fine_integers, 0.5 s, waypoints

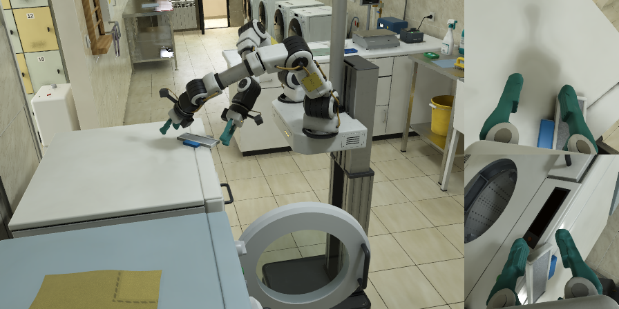R 417 255 1196, 54 49 -69, 24 70 68, 34. L 592 192 1234, 51 -45 -74, -72 -69 -7, 45. Camera 571 1564 1798, -12 -89 -45, -99 16 -5
41667,25539,119575,5904,24690,8966,3400,59214,19219,123355,25036,-11008,10154,4500

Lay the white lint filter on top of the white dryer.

41546,25471,119647,5902,24688,8965,3400,54304,16296,121336,25599,-10242,8826,7200
